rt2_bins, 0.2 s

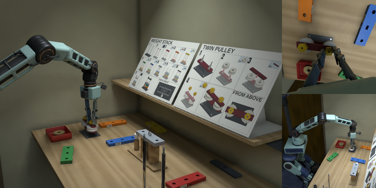R 642 9 95, 0 0 -100, 9 -100 0, 29. Camera -325 -1220 628, 72 65 -25, 67 -74 0

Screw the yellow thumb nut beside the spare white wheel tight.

0 128 128 128 130 127 110 228
